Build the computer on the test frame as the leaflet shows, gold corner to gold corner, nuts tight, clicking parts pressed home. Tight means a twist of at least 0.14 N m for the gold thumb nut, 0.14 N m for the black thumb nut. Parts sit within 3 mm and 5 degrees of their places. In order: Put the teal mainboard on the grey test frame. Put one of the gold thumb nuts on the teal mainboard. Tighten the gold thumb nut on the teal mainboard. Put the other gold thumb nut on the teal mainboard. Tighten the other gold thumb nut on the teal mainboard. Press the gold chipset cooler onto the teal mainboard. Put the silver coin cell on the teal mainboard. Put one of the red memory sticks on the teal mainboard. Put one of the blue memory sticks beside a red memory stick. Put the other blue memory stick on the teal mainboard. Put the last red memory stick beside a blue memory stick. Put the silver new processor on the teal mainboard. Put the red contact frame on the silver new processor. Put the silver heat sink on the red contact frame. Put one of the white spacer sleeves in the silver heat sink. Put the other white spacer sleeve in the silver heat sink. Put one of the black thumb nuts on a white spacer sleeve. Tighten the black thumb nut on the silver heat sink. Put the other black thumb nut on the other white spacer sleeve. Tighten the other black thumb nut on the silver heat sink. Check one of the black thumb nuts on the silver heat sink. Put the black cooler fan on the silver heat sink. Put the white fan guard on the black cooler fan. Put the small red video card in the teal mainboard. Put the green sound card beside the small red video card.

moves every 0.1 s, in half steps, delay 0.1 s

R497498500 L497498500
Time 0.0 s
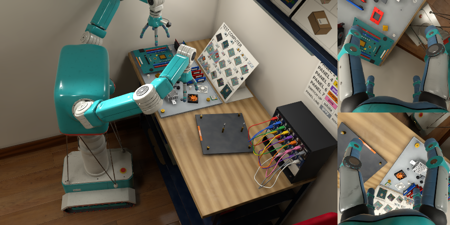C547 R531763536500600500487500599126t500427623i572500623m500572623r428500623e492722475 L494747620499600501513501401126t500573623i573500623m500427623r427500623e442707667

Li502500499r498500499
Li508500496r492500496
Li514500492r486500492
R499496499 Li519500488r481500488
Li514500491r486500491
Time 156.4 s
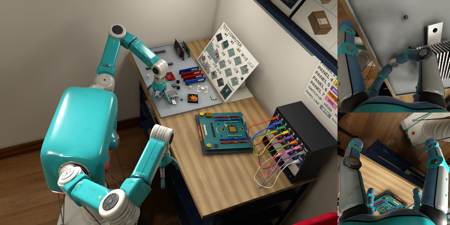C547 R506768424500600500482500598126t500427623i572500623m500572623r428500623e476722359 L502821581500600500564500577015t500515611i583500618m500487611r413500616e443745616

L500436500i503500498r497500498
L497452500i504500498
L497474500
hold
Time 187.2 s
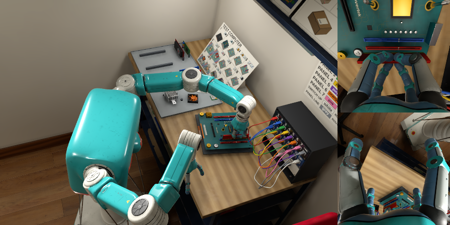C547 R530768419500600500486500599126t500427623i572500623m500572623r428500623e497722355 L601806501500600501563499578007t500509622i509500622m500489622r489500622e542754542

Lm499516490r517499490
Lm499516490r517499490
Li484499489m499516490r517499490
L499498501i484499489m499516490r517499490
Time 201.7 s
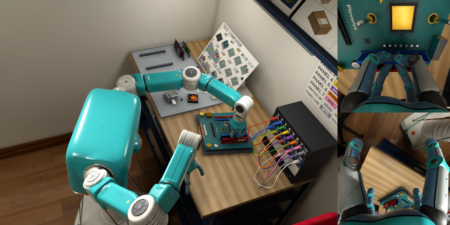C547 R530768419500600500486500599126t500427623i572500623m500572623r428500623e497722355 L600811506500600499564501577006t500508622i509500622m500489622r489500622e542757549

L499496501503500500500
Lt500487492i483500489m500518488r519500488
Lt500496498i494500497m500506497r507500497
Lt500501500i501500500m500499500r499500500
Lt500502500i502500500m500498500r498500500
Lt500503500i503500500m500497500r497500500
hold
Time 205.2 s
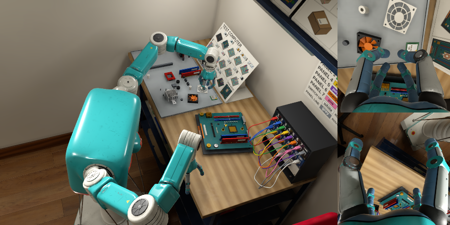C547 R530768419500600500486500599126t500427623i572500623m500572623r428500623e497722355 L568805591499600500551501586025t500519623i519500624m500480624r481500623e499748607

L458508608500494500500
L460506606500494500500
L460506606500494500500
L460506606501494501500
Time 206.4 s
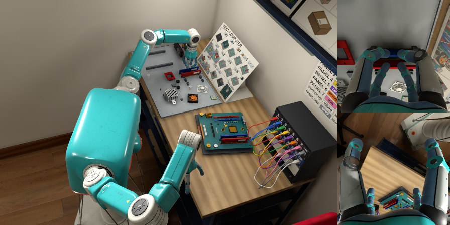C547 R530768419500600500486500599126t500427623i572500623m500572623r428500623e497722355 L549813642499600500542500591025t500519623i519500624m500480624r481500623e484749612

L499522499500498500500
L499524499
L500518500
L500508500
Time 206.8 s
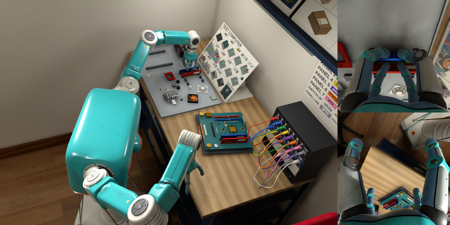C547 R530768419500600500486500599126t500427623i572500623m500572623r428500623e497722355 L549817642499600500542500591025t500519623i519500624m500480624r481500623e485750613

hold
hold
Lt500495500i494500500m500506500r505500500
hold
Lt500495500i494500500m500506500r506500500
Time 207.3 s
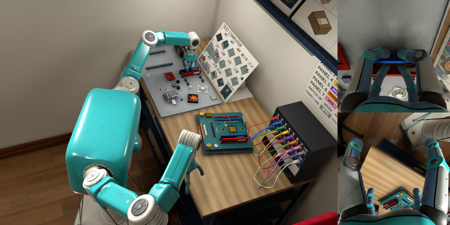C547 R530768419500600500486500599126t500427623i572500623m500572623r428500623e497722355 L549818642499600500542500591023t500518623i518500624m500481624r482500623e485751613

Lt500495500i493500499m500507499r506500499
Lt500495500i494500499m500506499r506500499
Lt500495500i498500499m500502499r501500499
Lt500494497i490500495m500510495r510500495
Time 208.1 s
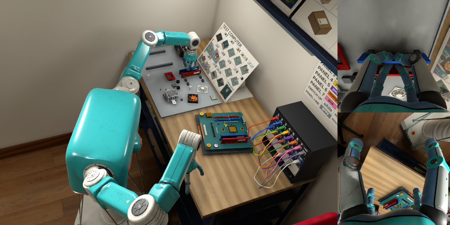C547 R530768419500600500486500599126t500427623i572500623m500572623r428500623e497722355 L549818642499600500542500591007t500509622i509500623m500489623r489500622e485751613

Lt500486491
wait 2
L497474500
L497450500
L500436497
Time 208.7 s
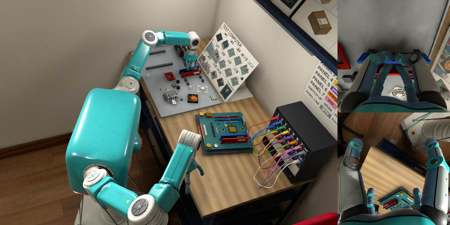C547 R530768419500600500486500599126t500427623i572500623m500572623r428500623e497722355 L549816642499600500542500591006t500509622i509500622m500489623r489500622e485750613

L504434490
L515442465499504501500
L528454435499506501500
L539472412500506500500
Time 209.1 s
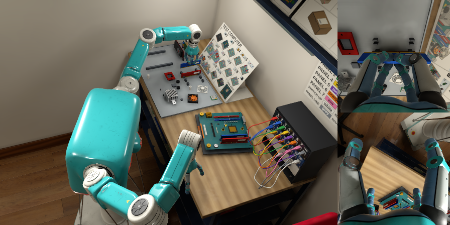C547 R530768419500600500486500599126t500427623i572500623m500572623r428500623e497722355 L551803638499600500543500590006t500509622i509500622m500489623r489500622e484748612

L545486401500506500500e524494490
L547490395500508500500
L549490394500508500500
L546492396500506500500
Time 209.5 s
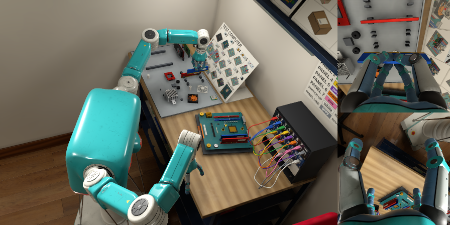C547 R530768419500600500486500599126t500427623i572500623m500572623r428500623e497722355 L561799617499600501547500588006t500509622i509500622m500489623r489500622e489747610

L546490396499508499500
L546490394499508499500
L546490394500508500500
L546492394500508500500
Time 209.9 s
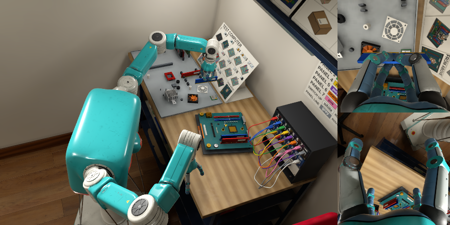C547 R530768419500600500486500599126t500427623i572500623m500572623r428500623e497722355 L572798594499600501552500585006t500509622i509500622m500489623r489500622e501747605

L546492394500506500500e566498453
L546490396499506499500e566496447
L546490396499508499500e563498442
L545490395500508500500
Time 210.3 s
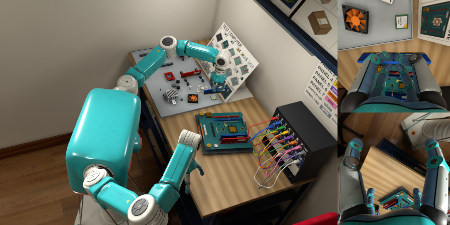C547 R530768419500600500486500599126t500427623i572500623m500572623r428500623e497722355 L582796571499600501557500582006t500509622i509500622m500489623r489500622e515748595

L545492395500508500500
L543498399500506500500
L540506408500506500500
L526528436
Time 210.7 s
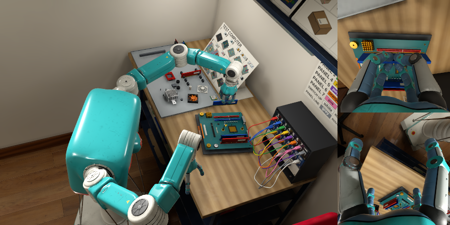C547 R530768419500600500486500599126t500427623i572500623m500572623r428500623e497722355 L593796548499600501561500579006t500509622i509500622m500489623r489500622e529748579

L511548469499502499500i477499484m499525483r523499485
L501552493i477499484m499525483r523499485
L499542499i477499484m499525483r523499485
L497522500i477499484m499525483r523499485
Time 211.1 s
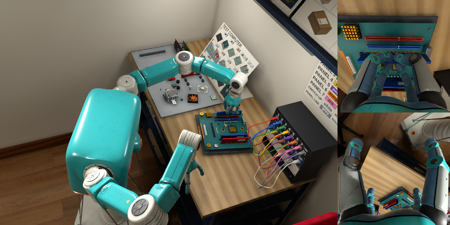C547 R530768419500600500486500599126t500427623i572500623m500572623r428500623e497722355 L597805539499600501563500578006t500509622i509500622m500489623r489500622e534753573

L499506501i477499484m499525483r523499485
Li477499484m499525483r523499485
Li477499484m499525483r523499485
Li477499484m499525483r523499485
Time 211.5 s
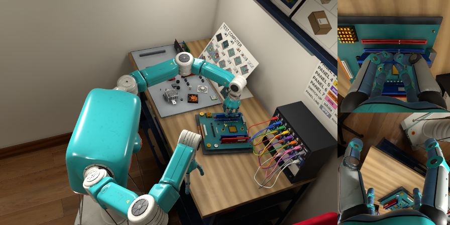C547 R530768419500600500486500599126t500427623i572500623m500572623r428500623e497722355 L597808539499600501563500578006t500509622i509500622m500489623r489500622e534754573

L497504500499502501500i477499484m499525483r523499485
L499512501i477498484m499525483r523498485
L499516501499500501500i477498484m499525483r523498485
L497512500i477498484m499525483r523498485
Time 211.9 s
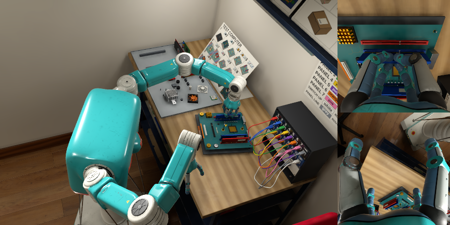C547 R530768419500600500486500599126t500427623i572500623m500572623r428500623e497722355 L597810539498600500564501577006t500509622i509500622m500489623r489500622e534755573

L499506501i477498484m499525483r523498485
L499504501i477498484m499525483r523498485
Li477498484m499525483r523498485
Li477498484m499525483r523498485
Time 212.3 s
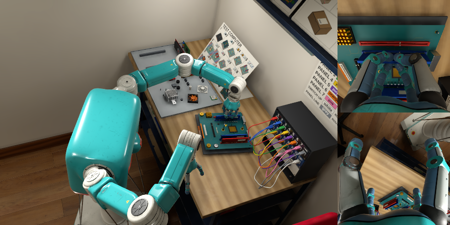C547 R530768419500600500486500599126t500427623i572500623m500572623r428500623e497722355 L597811539498600500564502577006t500509622i509500622m500489623r489500622e534756573

Li477498484m499525483r523498485
L499510501i477498484m499525483r523498485
L499518501i477498484m499525483r523498485
L499524501500502503500i477498484m499525483r523498485
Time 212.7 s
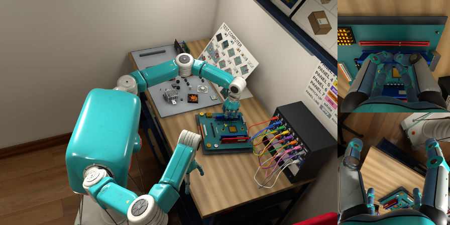C547 R530768419500600500486500599126t500427623i572500623m500572623r428500623e497722355 L597811539498600499564502577006t500509622i509500622m500489623r489500622e534756573

L499530501i477498484m499525483r523498485
L499528501500500503500
hold
L499520501
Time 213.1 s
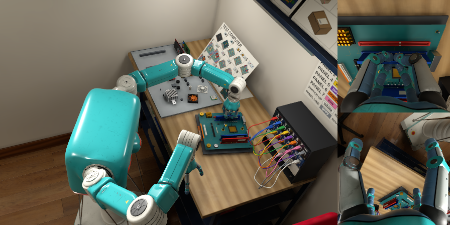C547 R530768419500600500486500599126t500427623i572500623m500572623r428500623e497722355 L597812539498600499564502577006t500509622i509500622m500489623r489500622e534757573

L499512501
L499502501
L499496501
L499494501
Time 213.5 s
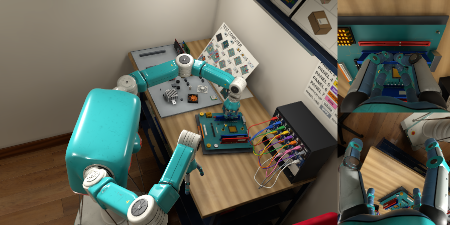C547 R530768419500600500486500599126t500427623i572500623m500572623r428500623e497722355 L597812539497600499564503577006t500509622i509500622m500489623r489500622e534757573

hold
hold
Lt500492496i487500493m500513493r513500493
Lt500499500i499500500m500501500r501500500
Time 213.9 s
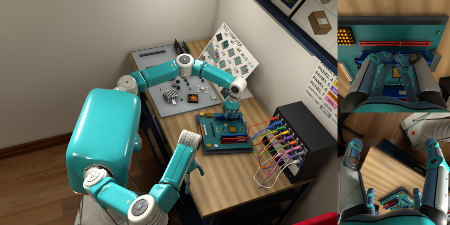C547 R530768419500600500486500599126t500427623i572500623m500572623r428500623e497722355 L597812539497600499564503577006t500509622i509500622m500489623r489500622e534756573

Lt500501500i501500500m500499500r499500500
Lt500502499i502500499m500498499r498500499
Lm500499499r499500499
hold
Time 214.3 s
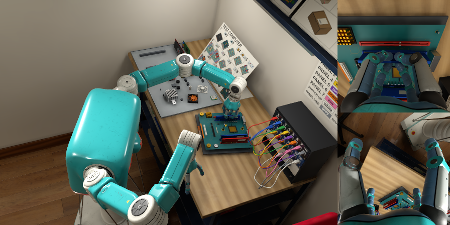C547 R530768419500600500486500599126t500427623i572500623m500572623r428500623e497722355 L597811539497600499564503577011t500511622i511500623m500487623r487500623e534756573

Li501500500
hold
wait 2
L497476500t500505501i505500501m500495500r495500500
L497452503t500506501i506500500m500494499r493500500
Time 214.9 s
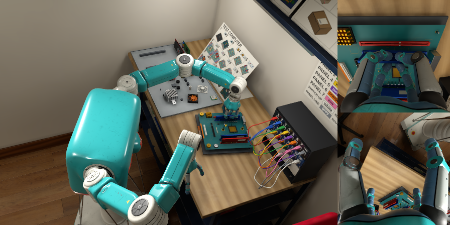C547 R530768419500600500486500599126t500427623i572500623m500572623r428500623e497722355 L597811539497600499564503577013t500512622i513500622m500486623r486500622e534756573

L492438514i505500501m500495500
L483440531500498500500t500503501r498500501
L471464561500494500500m500500501
L458492588500492500500i501500500
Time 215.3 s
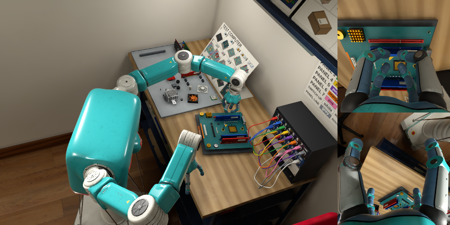C547 R530768419500600500486500599126t500427623i572500623m500572623r428500623e497722355 L595800543497600499563502577024t500518623i518500623m500481623r480500623e532751575

L451508601500492500500
L451510601501492499500
L453510602501492499500
L453510602500492500500
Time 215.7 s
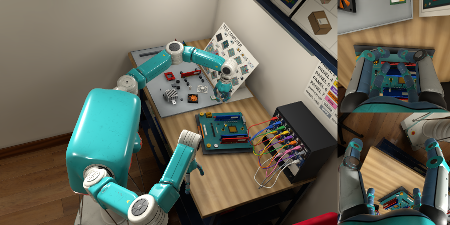C547 R530768419500600500486500599126t500427623i572500623m500572623r428500623e497722355 L586801563498600500559502581024t500519623i519500623m500481623r481500623e520750591

L451510604500492500500
L451510601500492500500
L451510601500492500500
L453510602503492500500e441492531
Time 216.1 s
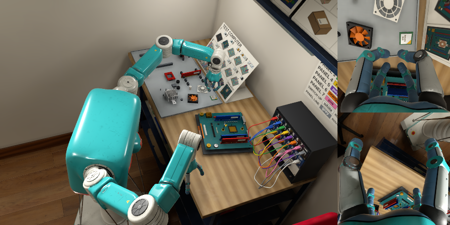C547 R530768419500600500486500599126t500427623i572500623m500572623r428500623e497722355 L575804586498600499553502585024t500519623i519500623m500481623r481500623e506750603

L453510602503492500500e444490526
L451508601500492500500e448492522
L451510601500492500500
L451510601501492499500
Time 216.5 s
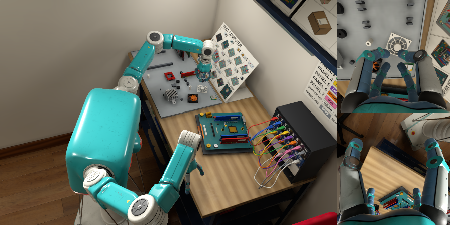C547 R530768419500600500486500599126t500427623i572500623m500572623r428500623e497722355 L564807608498600500548501588024t500519623i519500623m500481623r481500623e493748609

L455510596501494499500
L458510588501494499500
L469518562
L482522535501498501500
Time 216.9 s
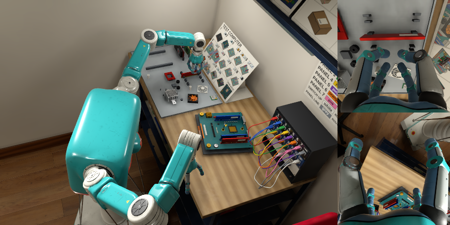C547 R530768419500600500486500599126t500427623i572500623m500572623r428500623e497722355 L555809629499600500543500590024t500519623i519500623m500481623r481500623e485748612

L493514516
hold
hold
L499496499
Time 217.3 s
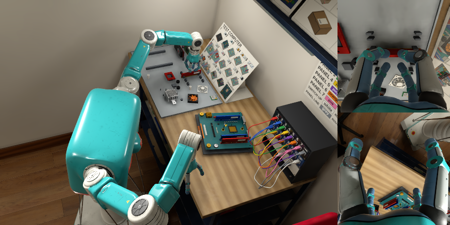C547 R530768419500600500486500599126t500427623i572500623m500572623r428500623e497722355 L552813634498600500542500591024t500519623i519500623m500481623r481500623e485749612

hold
hold
L497510500
L497524500
L500524500
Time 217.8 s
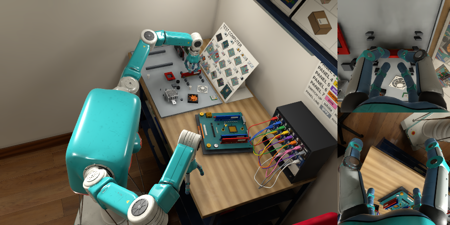C547 R530768419500600500486500599126t500427623i572500623m500572623r428500623e497722355 L552815634498600501542500591024t500519623i519500623m500481623r481500623e485749612

L500518500
hold
L497500500
Lt500495500i496500500m500505500r504500500
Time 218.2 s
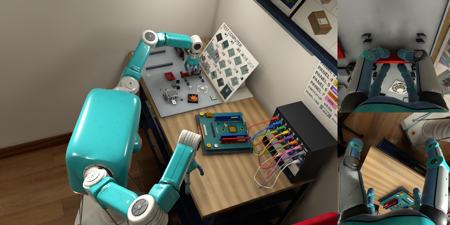C547 R530768419500600500486500599126t500427623i572500623m500572623r428500623e497722355 L552818634498600500542500591024t500519623i519500623m500481623r481500623e486750612

Li495500500m500506500r505500500
Lt500494500i495500500m500506500r505500500
Lt500494500i495500500m500506500r506500500
Lt500495500i495500500m500506500r506500500
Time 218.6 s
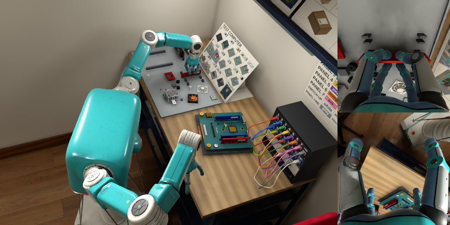C547 R530768419500600500486500599126t500427623i572500623m500572623r428500623e497722355 L552818634498600500542500591013t500513623i514500623m500486624r485500623e485750612

Lt500499500i495500500m500501499r506500500
Lt500500499r501500499
Lt500491495i490500494m500513493r511500494
Lt500484491i481500487m500523487r520500487
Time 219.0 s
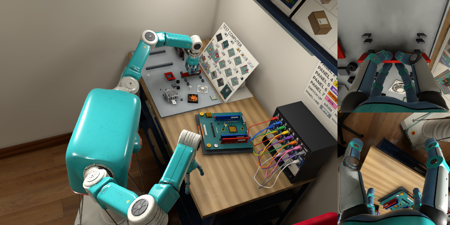C547 R530768419500600500486500599126t500427623i572500623m500572623r428500623e497722355 L552818634498600500542500591011t500512624i511500624m500487624r488500624e485750612

Lt500480488i475500482m500528482r526500482
Lt500482489
Li477500484
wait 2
L500474500
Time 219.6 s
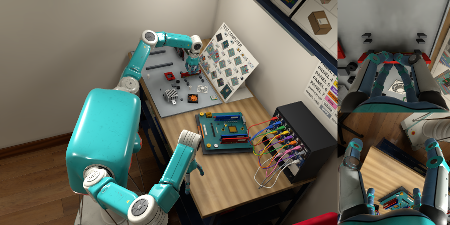C547 R530768419500600500486500599126t500427623i572500623m500572623r428500623e497722355 L552818634498600500542500591006t500509623i509500622m500490623r489500623e485750612

L500448500
L500432497
L504430487
L518440459500502500500
